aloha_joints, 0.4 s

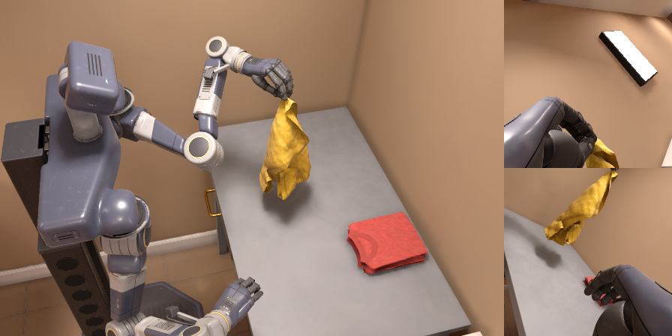R joints 107 25 -49 111 94 -106 -57, 328 -331 1003, 33 33 -88, 62 63 47, 59, tips 15 10 124, 21 84 126, 4 84 125, -13 84 121, -28 87 110. L joints -38 92 60 100 5 -113 -59, 537 61 1322, 49 -62 -62, -38 48 -79, 0, tips 15 -52 120, 20 -57 125, 3 -57 125, -13 -52 122, -27 -55 109. Torso joints 597. Base. Camera 203 -959 2180, 16 67 -73, 97 -24 0
[-0.669, 1.601, 1.047, 1.742, 0.084, -1.968, -1.022, 0.00, 0.015, -0.052, 0.120, 0.020, -0.057, 0.125, 0.003, -0.057, 0.125, -0.013, -0.052, 0.122, -0.027, -0.055, 0.109, 1.865, 0.445, -0.851, 1.937, 1.640, -1.843, -0.998, 0.62, 0.015, 0.010, 0.124, 0.021, 0.084, 0.126, 0.004, 0.084, 0.125, -0.013, 0.084, 0.121, -0.028, 0.087, 0.110, 0.597, 0.000, 0.000, 0.000]

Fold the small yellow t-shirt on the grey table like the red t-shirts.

[-0.669, 1.602, 1.047, 1.741, 0.085, -1.968, -1.022, 0.00, 0.018, -0.067, 0.111, 0.020, -0.042, 0.119, 0.004, -0.050, 0.121, -0.013, -0.052, 0.122, -0.027, -0.055, 0.109, 1.864, 0.445, -0.851, 1.937, 1.640, -1.843, -0.998, 0.62, 0.015, 0.010, 0.124, 0.021, 0.084, 0.126, 0.004, 0.085, 0.125, -0.013, 0.085, 0.121, -0.028, 0.087, 0.110, 0.597, 0.000, 0.000, 0.000]
